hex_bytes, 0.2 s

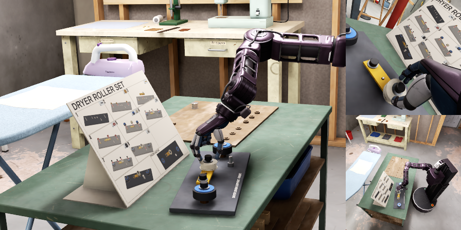R 73 542 1498, -2 100 -8, -99 -3 -10, 35, tips 12 15 104, 20 63 106, 5 63 105, -8 34 53, -18 33 47. Base. Camera 609, -1 27 96, 100 5 0

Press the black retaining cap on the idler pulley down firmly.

80680879F8357858009457FE8108028008008008008008008017FB8107FE80580E800800800
